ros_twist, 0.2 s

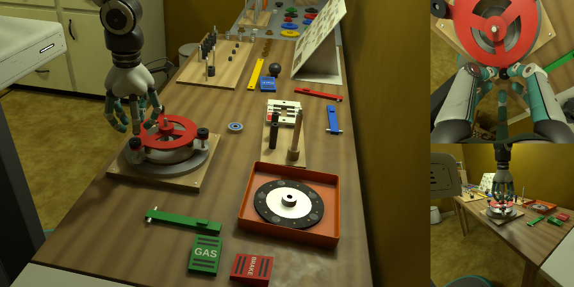R 411 70 145, 0 0 -100, -4 -100 0, 40, tips 0 -28 146, 27 -9 146, 16 22 146, -16 23 146, -27 -9 147. Camera 787 -616 613, -21 80 -56, 96 27 2

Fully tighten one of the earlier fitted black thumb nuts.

twist: {linear: {x: 0.000, y: 0.036, z: 0.029}, angular: {x: -0.01, y: 0.00, z: 0.70}}
gripper: {position: 0.039}
thumb: {thumb_x: 0.000, thumb_y: 0.000, thumb_z: 0.000}
index: {index_x: 0.000, index_y: 0.000, index_z: 0.000}
middle: {middle_x: 0.000, middle_y: 0.000, middle_z: 0.000}
ring: {ring_x: 0.000, ring_y: 0.000, ring_z: 0.000}
little: {little_x: 0.000, little_y: 0.000, little_z: 0.000}
